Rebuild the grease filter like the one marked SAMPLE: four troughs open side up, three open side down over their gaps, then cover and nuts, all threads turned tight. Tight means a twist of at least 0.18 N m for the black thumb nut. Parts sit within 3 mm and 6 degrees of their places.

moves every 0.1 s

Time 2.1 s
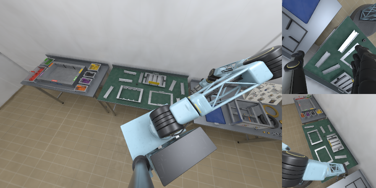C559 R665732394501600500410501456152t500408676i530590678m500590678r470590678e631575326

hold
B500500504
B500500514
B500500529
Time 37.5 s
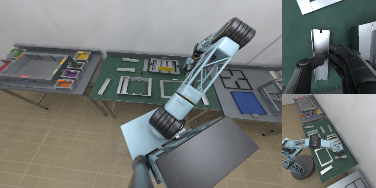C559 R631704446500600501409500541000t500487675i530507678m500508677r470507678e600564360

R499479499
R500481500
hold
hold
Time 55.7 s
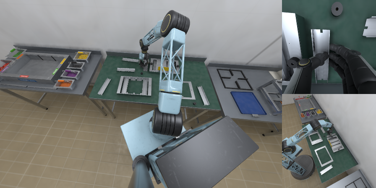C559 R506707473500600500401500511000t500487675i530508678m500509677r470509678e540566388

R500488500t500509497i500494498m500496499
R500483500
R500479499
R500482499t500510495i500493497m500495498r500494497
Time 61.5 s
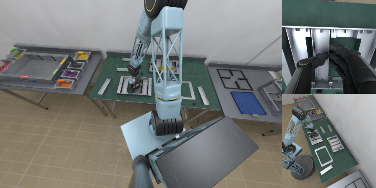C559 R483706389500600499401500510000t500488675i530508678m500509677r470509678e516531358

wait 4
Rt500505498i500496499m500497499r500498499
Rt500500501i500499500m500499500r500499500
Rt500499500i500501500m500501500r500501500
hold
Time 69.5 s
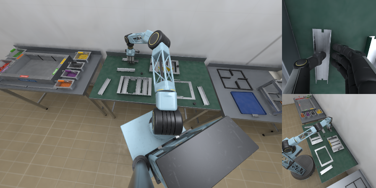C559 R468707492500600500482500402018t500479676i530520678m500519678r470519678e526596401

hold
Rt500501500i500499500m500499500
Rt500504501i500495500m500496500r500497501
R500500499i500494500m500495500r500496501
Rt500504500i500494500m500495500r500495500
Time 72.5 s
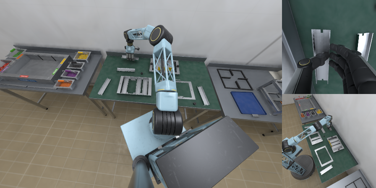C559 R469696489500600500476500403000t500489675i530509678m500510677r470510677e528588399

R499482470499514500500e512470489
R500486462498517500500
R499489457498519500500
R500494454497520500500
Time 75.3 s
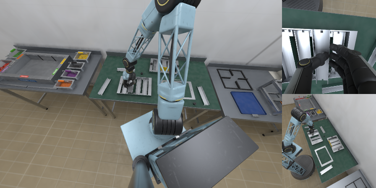C559 R466693389486599496401487510000t500489675i530509678m500510677r470510677e525527354

R500500500
hold
hold
hold
hold
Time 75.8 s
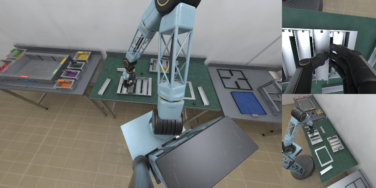C559 R466693389486599496401487510000t500489675i530509678m500510677r470510677e525527354

R501502501
R502504502
R501506501
R501507501
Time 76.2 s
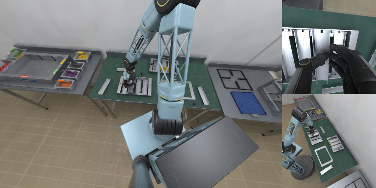C559 R466695390486599496401487510000t500489675i530509678m500510677r470510677e525528355

R500506500
R500504501500501500500
R500502502499501500500
R500502504
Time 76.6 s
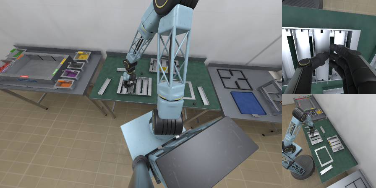C559 R466697390486599496402487511000t500489675i530509678m500510677r470510677e524529357

R500504503501500500500
R500507500503500500500
R500508499504500500500
R500509498504500500500
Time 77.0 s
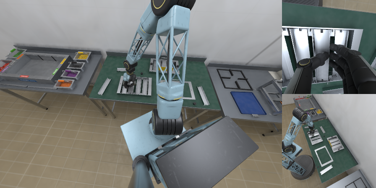C559 R466699391486599498402486511000t500489675i530509678m500510677r470510677e522530358

R500509498
R500509499502500500500
R501509500
R500508500
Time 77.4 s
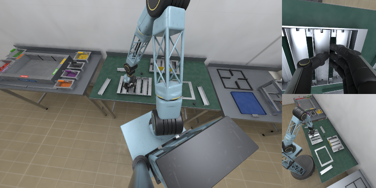C559 R466703390486599501402486510000t500489675i530509678m500510677r470510677e518531358

R499507499
R499506499
R500504499
hold
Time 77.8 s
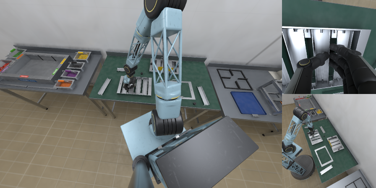C559 R466705390486599501402486510000t500489675i530509678m500510678r470510677e516532360

hold
hold
R501500500
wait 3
Rt500496499i500499500m500499500r500499500
Ri500499500m500499500r500499500
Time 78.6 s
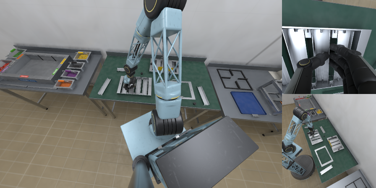C559 R466705390486599501402486510000t500488675i530509678m500510678r470510678e516532360

Rt500496499i500499500m500499500r500499500
Rt500495499
Rt500494500i500499500r500499500
Rt500493501
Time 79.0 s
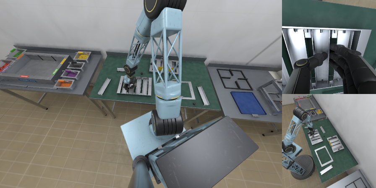C559 R466705390486599501402486510003t500484674i530510679m500510678r470511678e516532360

hold
hold
hold
R500499501
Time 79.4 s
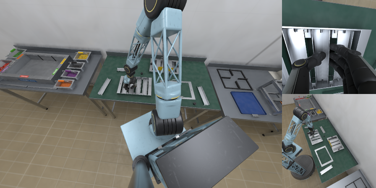C559 R466705390486599501402486510009t500478675i530510679m500510678r470511678e516532360

hold
R499497500
R499495500t500495501
R499490500
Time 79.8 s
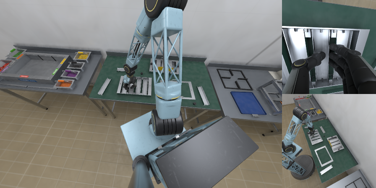C559 R466704390486599501402486510010t500476675i530509679m500509678r470510678e516532359

R499486500
R500480499t500497500
R502477499
R502483500t500498500
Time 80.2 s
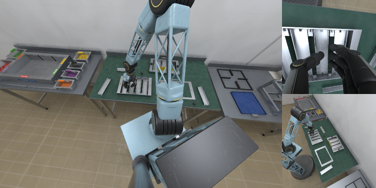C559 R466697390486599502402486510013t500473675i530509679m500509678r470510678e520527354

hold
hold
hold
hold
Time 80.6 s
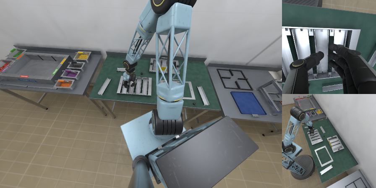C559 R466695390486599501402486510014t500472675i530509679m500509678r470510678e521527353

R501500500
R499499500t500506500i500511499m500511500r500510500
R493493501500500499500t500503500i500515499m500514500r500513500
R485487503500501499500t500498500i500516500m500516500r500515500
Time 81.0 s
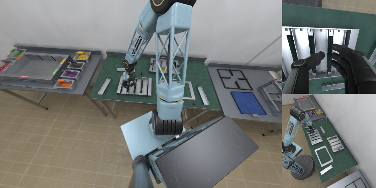C559 R465694390486599501401486510021t500475675i530519678m500519678r470519678e521526353

R472486506500502498500t500493500i500514500m500514500r500514500
R462489509500503497500t500490500i500512500m500512500r500513500
R452493511499504497500t500488500i500512500m500512500r500512500
R447496512499505497500t500488500i500512500m500511500r500511500
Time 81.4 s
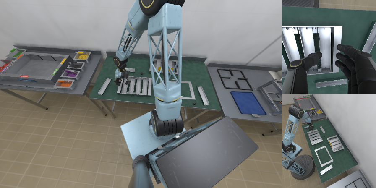C559 R449690394490599501402490515048t500464676i530534678m500535678r470535678e512527352

R446499512500505497500i500508500
R445500512500505496500
R445500511500504496500e463518509
R446500511500504497500
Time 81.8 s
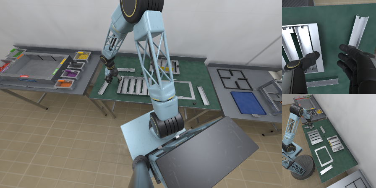C559 R428690399496600501402496522059t500458675i530540678m500540678r470540678e496533355

R447503511500504498500
R449506511500504498500
R456511510500504498500
R466513508500504498500
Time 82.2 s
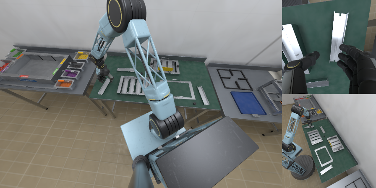C559 R410692403499600500404499527060t500457675i530540678m500540678r470540678e482542359

R476513506
R483511504
R491508503501500500500
R495505502
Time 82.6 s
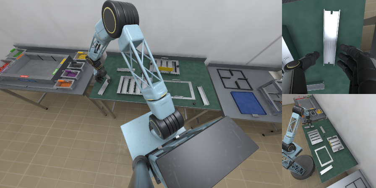C559 R402697405500600500404500529060t500457675i530540678m500540678r470540678e475549361

R497502501
R499501500
hold
hold
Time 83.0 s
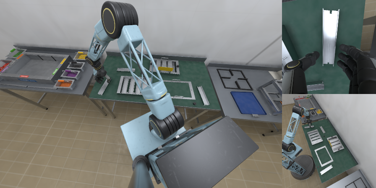C559 R402697405500600501404500529060t500457675i530540678m500540678r470540678e474549362

hold
R502504508
R504508516
R507512523
R507512525
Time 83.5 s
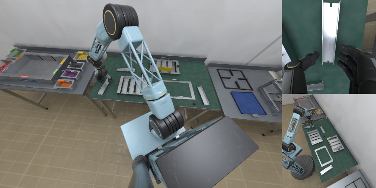C559 R403700410500600501404500529060t500457675i530540678m500540678r470540678e475552364

R507513523
R505513521
R505512517
R504510513
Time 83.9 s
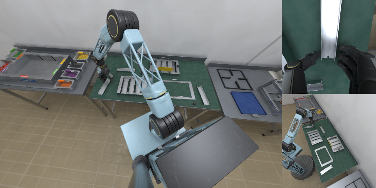C559 R405705419500600500404500529060t500457675i530540678m500540678r470540678e476558370

R503509507
R501508503
R500504501
hold
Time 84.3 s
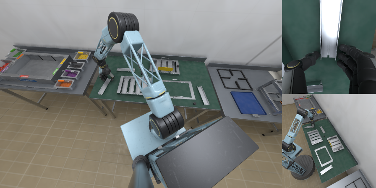C559 R406708421500600501404500529059t500457675i530540678m500540678r470540678e475560371

hold
Rt500503500i500497500m500497500r500497500
Rt500505500i500495500m500496500r500496500
Rm500496500r500496500
Rt500504500i500495500m500496500r500495500
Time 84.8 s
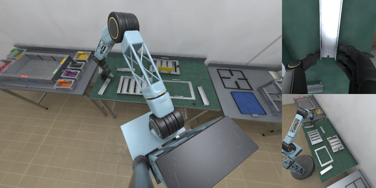C559 R406708421500600501404500529055t500460676i530538678m500538678r470538678e475560371

Rt500504500i500496500m500496500
Rt500504500i500495500m500496500r500496500
Rt500504500m500496500r500496500
Rt500504499i500498500m500498500r500498500
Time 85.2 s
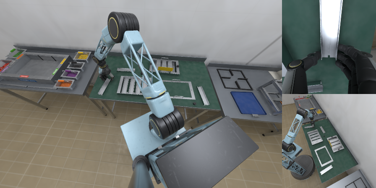C559 R406708421500600501404500529048t500464676i530534678m500535678r470533678e475560371

Rt500516496i500493499m500491499r500493499
Rt500526492i500487497m500486497r500489497
Rt500524492m500485496
Rt500521493i500485496m500483496r500493498
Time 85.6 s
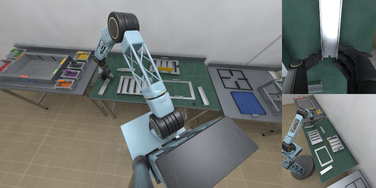C559 R406708421500600501404500529044t500468675i530534678m500535678r470523675e475560371

Rt500517495i500487497m500486497r500499500
R499501500t500514496i500489498m500488498r500502501
Rt500511497i500491498m500489498r500503501
Rt500510497m500490498r500504501
R499500500t500509498m500491499r500503501
